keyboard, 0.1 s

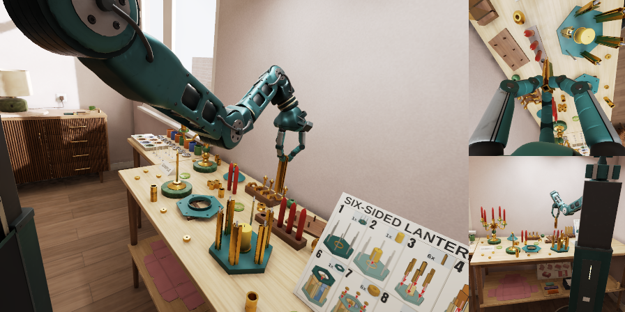R 185 243 742, 1 100 0, -98 1 19, 8, tips 0 -13 152, 8 5 152, -12 7 152. Base. Camera 544, 3 33 95, 100 -9 0

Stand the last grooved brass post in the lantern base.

> z5 B -3 0 0.0
